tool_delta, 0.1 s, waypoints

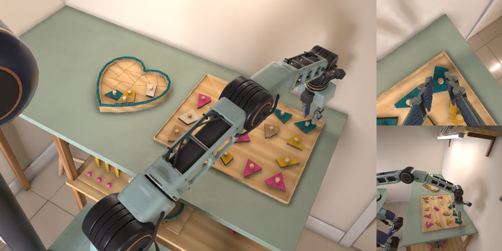R 445 910 854, 21 96 18, 65 0 -76, 27. Base. Camera 974, 3 75 66, 100 -4 0

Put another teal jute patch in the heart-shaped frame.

R496501516500499500500 B500500500
